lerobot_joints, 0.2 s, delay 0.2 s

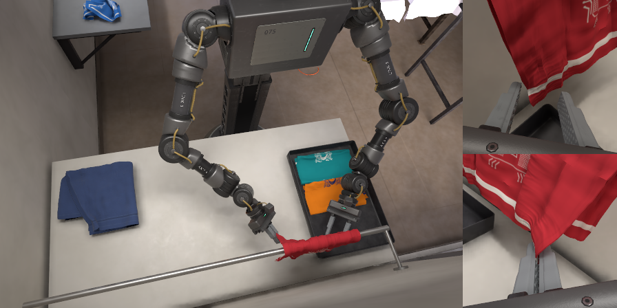R joints 43 27 -85 77 18 -18 29, 668 -95 955, 82 46 -34, 57 -68 46, 2. L joints 53 28 -97 69 17 -9 42, 702 120 961, 77 -52 -35, -63 -63 -45, 44. Torso joints 923. Base. Camera 767 -373 2089, -38 15 -91, 23 97 7
{"right_j1.pos": 42.8, "right_j2.pos": 26.6, "right_j3.pos": -84.7, "right_j4.pos": 76.5, "right_j5.pos": 18.2, "right_j6.pos": -18.4, "right_j7.pos": 29.0, "right_grip.pos": 2, "left_j1.pos": 52.8, "left_j2.pos": 27.5, "left_j3.pos": -96.5, "left_j4.pos": 68.6, "left_j5.pos": 16.6, "left_j6.pos": -9.3, "left_j7.pos": 41.5, "left_grip.pos": 40, "t1.pos": 923.4, "forward.pos": 0.0, "left.pos": 0.0, "turn_left.pos": 0.0}

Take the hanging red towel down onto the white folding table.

{"right_j1.pos": 42.8, "right_j2.pos": 26.6, "right_j3.pos": -84.7, "right_j4.pos": 76.5, "right_j5.pos": 18.2, "right_j6.pos": -18.4, "right_j7.pos": 29.0, "right_grip.pos": 3, "left_j1.pos": 52.3, "left_j2.pos": 25.8, "left_j3.pos": -96.3, "left_j4.pos": 67.0, "left_j5.pos": 16.7, "left_j6.pos": -9.3, "left_j7.pos": 41.3, "left_grip.pos": 40, "t1.pos": 923.3, "forward.pos": 0.0, "left.pos": 0.0, "turn_left.pos": 0.0}
